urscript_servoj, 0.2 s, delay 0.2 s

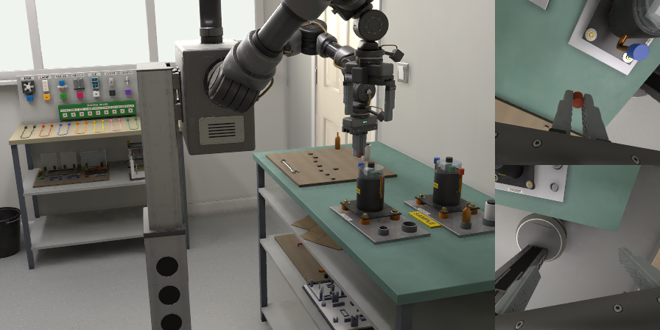R joints -28 139 49 131 -65 36 141, 389 -301 392, 0 0 -100, 50 -87 0, 110. L joints 103 16 -116 94 -67 11 98, 540 141 168, 0 0 -100, -94 -35 0, 14. Torso joints 832. Base. Camera -134 -1605 666, 16 95 -28, 98 -18 -3
servoj([-0.4891, 2.4302, 0.8565, 2.2804, -1.1391, 0.6298, 2.4677]) # right
rq_move(0) # right
servoj([1.7958, 0.2769, -2.0207, 1.6490, -1.1711, 0.1861, 1.7166]) # left
rq_move(223) # left
set_torso([0.832])
set_base([0.000, 0.000, 0.0000])

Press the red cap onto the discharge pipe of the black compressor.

servoj([-0.4871, 2.4299, 0.8567, 2.2791, -1.1401, 0.6325, 2.4662]) # right
servoj([1.8504, 0.0452, -1.9750, 1.5250, -1.1925, 0.2980, 1.6226]) # left
rq_move(238) # left
set_torso([0.830])
set_base([0.000, 0.000, 0.0003])
